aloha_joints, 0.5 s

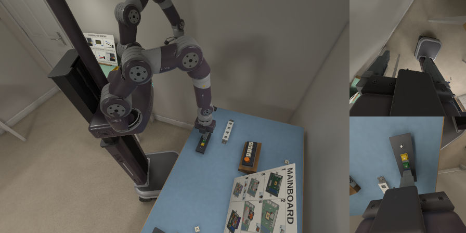R joints -10 45 33 96 3 6 126, 395 -129 48, 1 1 -100, -87 49 0, 0. L joints 42 18 32 100 0 29 -42, 328 428 206, 0 0 -100, 0 -100 0, 94. Torso joints 852. Base. Camera 303 -645 805, -6 67 -74, 99 -5 -13
[0.730, 0.323, 0.558, 1.752, 0.000, 0.510, -0.730, 1.00, -0.171, 0.782, 0.575, 1.681, 0.060, 0.096, 2.194, 0.00, 0.852, 0.000, 0.000, 0.000]

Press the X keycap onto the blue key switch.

[0.725, 0.327, 0.556, 1.746, -0.002, 0.515, -0.723, 1.00, -0.170, 0.827, 0.577, 1.645, 0.073, 0.086, 2.180, 0.00, 0.851, 0.000, 0.000, 0.000]
